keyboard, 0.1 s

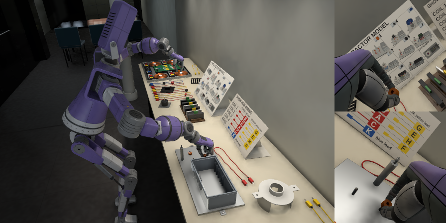R 150 833 986, 3 100 0, 98 -3 18, 4, tips 17 32 124, 16 58 126, 7 45 63, -10 43 56. L 49 610 1676, 0 100 0, -100 0 -3, 4, tips 16 -33 124, 17 -59 126, 6 -45 63, -10 -43 56. Base. Camera 883, -3 49 87, 100 6 0

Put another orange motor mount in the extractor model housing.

R> a1 f3 x4 L> x4
